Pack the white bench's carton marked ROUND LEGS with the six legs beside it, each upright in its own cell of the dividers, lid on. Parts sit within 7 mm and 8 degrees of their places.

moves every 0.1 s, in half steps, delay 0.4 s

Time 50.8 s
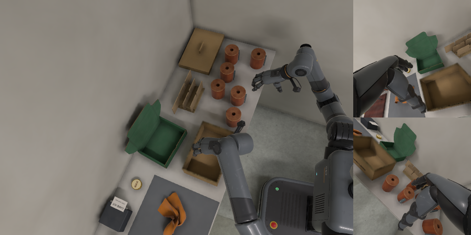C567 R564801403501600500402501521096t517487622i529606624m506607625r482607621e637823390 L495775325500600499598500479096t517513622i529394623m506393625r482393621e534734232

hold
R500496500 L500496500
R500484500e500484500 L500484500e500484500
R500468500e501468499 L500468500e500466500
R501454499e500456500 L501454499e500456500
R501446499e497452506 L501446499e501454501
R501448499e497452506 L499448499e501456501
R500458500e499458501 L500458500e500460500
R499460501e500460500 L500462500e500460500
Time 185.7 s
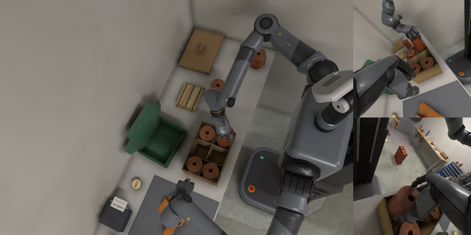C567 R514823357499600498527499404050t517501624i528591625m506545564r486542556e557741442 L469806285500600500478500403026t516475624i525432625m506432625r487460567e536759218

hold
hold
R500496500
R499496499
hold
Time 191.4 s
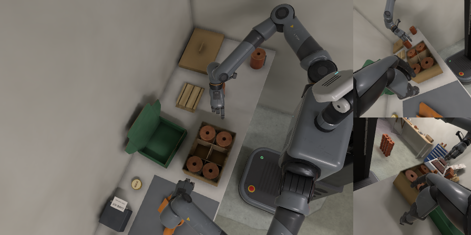C567 R510829399503600498490498401057t517496624i528596625m506544574r487541566e580741455 L469806285500600500478500403026t516475624i525432625m506432625r487460567e536759218

R495502596501522501500
R495500576500518503500
R497500551500514503500e510494501
R500500528e503492500
R499500510500504500500e500498500
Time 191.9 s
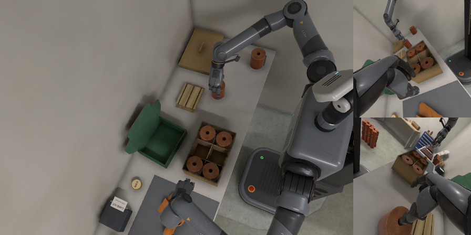C567 R509830427500600498467498406057t517496624i528596625m506543575r487541566e591741458 L469806285500600500478500403026t516475624i525432625m506432625r487460567e536758218

R499500501e500500500
Re500502500
hold
hold
R500500500t500499500i500501500
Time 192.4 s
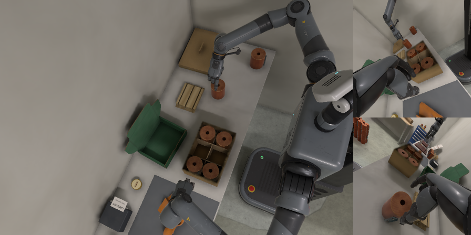C567 R508830434499600498460497408057t517496624i528596625m506543575r487541566e592740458 L469806285500600500478500403026t516475624i525432625m506432625r487460567e536759218

R500506500t500494499i501506500
R500512500t500492498i501508499
R500520500
R501524501501498499500t500497499
R501528501
R501530499
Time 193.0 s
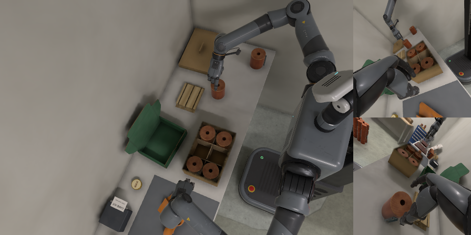C567 R508831434499600498460497408063t517493623i529601625m506543575r487541566e592741458 L469806285500600500478500403026t516475624i525432625m506432625r487460567e536759218

R501530499
R500528500
R500522500
R500516500
R500508500
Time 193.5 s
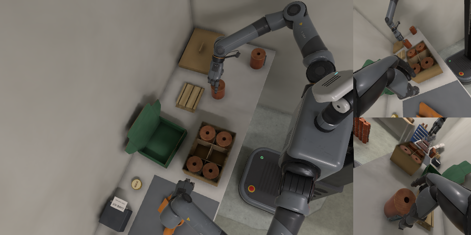C567 R509838434500600498461498408068t517488622i529601625m506543575r487541566e590745458 L469806285500600500478500403026t516475624i525432625m506432625r487460567e536759218

hold
hold
hold
Rt500502501i500501500
Rt500511502i500497500
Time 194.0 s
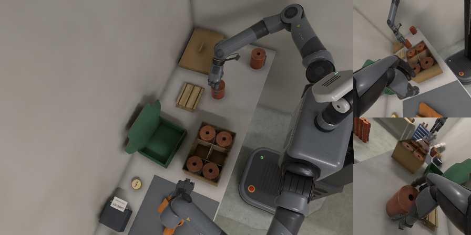C567 R509842434500600498461498408068t517488622i529601625m506543575r487541566e589747458 L469806285500600500478500403026t516475624i525432625m506432625r487460567e536759218

Rt500510501
Ri499495500
Rt500503500i500496500
Rt500505500i500496500
Rt500506500i500496500
Ri500501500
Ri500496501
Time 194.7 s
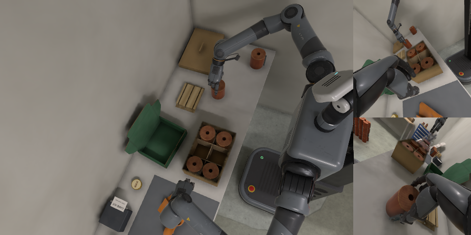C567 R509842434500600498461498408054t517499623i528596625m506543575r487541566e589747458 L469806285500600500478500403026t516475624i525432625m506432625r487460567e536759218

Rt500511501i499488501m500500498r500500498
Rt501519500i499479500m500500497r500500497
Rt501521500i498479500
Rt502522500m500500497r500500497
Rm500500497r500500497
Rm500500497
Ri498479500m500500497r500500497
R500494500
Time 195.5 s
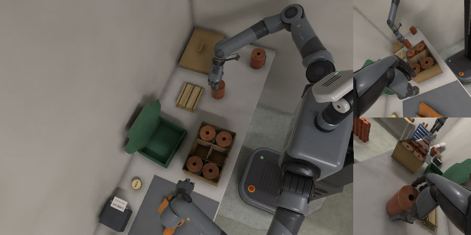C567 R509842434500600498461498408049t515503624i528593625m506544571r487541563e589747458 L469806285500600500478500403026t516475624i525432625m506432625r487460567e536759218

R500482500m500500497r500501497
R500458500e510474501
R500430500t504521499m500500497r500501498e518458501
R501406499
R503392497
